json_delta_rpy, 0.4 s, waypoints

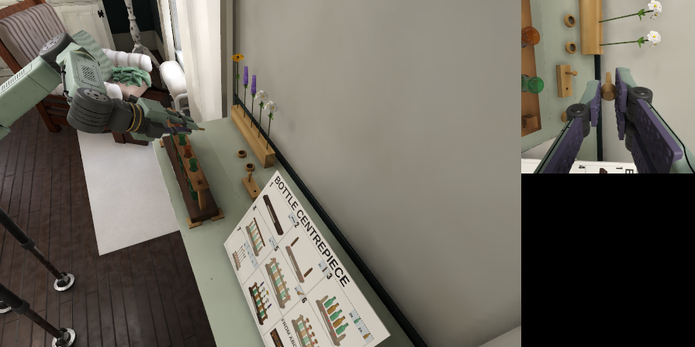R 786 -214 311, 80 28 -54, 56 -2 83, 14. Base. Camera 670 -868 781, 34 63 -70, 91 -42 6

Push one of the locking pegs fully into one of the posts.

{"arm": {"position": {"x": -32.6, "y": -18.5, "z": -51.0}, "rotation": {"roll": 21.1, "pitch": -0.3, "yaw": -16.2}, "grip": 0.07}, "base": {"forward": 0.5, "left": -0.1, "turn_left": 0.0}}
